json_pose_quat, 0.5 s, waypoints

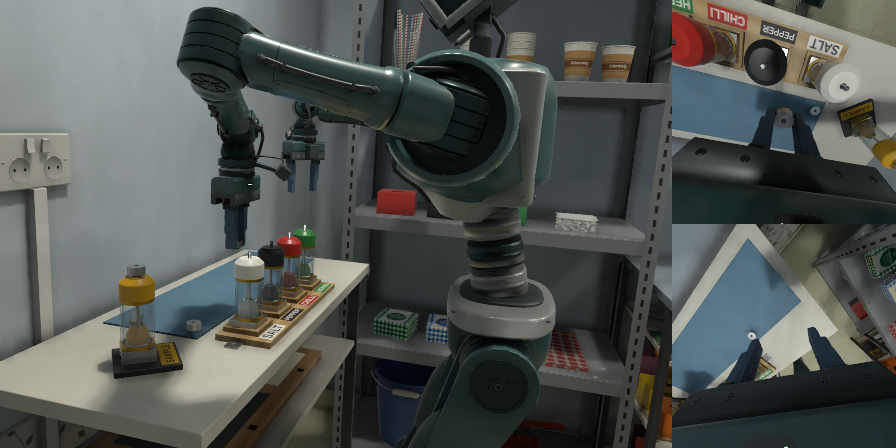R 474 -366 207, 0 0 -100, -49 -87 0, 65. L 433 90 152, 1 0 -100, -3 100 0, 25. Base. Camera -21 978 369, 28 -94 -18, -96 -29 5
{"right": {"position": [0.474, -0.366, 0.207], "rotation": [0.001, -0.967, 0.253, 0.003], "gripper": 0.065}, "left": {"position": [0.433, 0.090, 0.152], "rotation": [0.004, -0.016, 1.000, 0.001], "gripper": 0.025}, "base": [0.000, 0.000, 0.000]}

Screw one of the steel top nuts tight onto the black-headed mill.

{"right": {"position": [0.474, -0.367, 0.207]}, "left": {"position": [0.381, 0.051, 0.181], "rotation": [0.004, -0.409, 0.913, -0.001], "gripper": 0.001}}
